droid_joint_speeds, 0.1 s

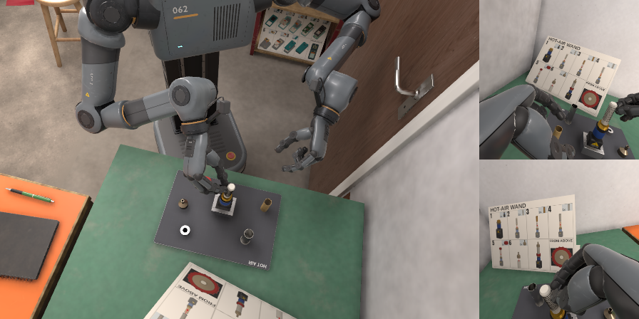R joints 17 28 -41 137 -11 -97 115, 511 -78 181, 50 50 -70, 66 -75 -6, 0, tips 16 41 123, 24 55 124, 6 54 124, -13 53 121. L joints 6 70 -21 139 57 -34 75, 486 98 169, -3 -79 -61, -100 4 -1, 24, tips 17 -18 124, 26 -74 125, 6 -44 75, -13 -40 67. Torso joints 567. Camera 744 -187 864, -37 22 -90, 33 94 10

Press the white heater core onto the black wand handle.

[-0.32, 0.17, 0.02, 0.07, -0.21, 0.65, 0.19, 0.78, -0.001, -0.063, 0.001, 0.001, 0.049, -0.001, 0.000, 0.054, 0.001, -0.003, 0.068, 0.000, 0.00, 0.00, 0.00, 0.00, 0.01, 0.00, 0.00, 0.75, 0.000, 0.000, 0.000, 0.000, 0.000, 0.000, 0.000, 0.000, 0.000, 0.000, 0.000, 0.000, 0.000]
